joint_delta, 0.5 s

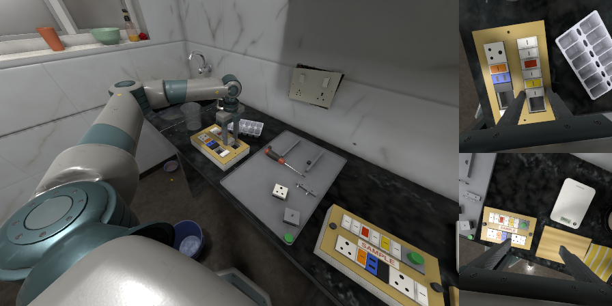R joints 106 70 -79 123 -70 109 -123, 440 -383 1090, 0 0 -100, 0 -100 0, 128. L joints 86 55 -87 99 -92 90 -58, 610 359 902, 0 0 -100, 98 -22 0, 57. Torso joints 663. Base. Camera 123 44 1390, 59 39 -71, 55 -84 0

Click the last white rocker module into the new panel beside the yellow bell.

L512503507499510516496500 B500500500
